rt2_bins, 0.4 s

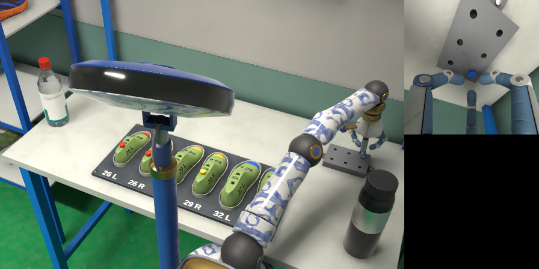R 670 -216 61, 7 -7 -99, 100 0 7, 30, tips 0 -23 132, 20 11 132, -20 12 133. Base. Camera -655 -212 1156, 69 32 -65, 42 -91 1

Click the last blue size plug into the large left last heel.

0 132 126 110 124 131 126 202 128 128 128 128 128 128 128 128 128 128 128 128
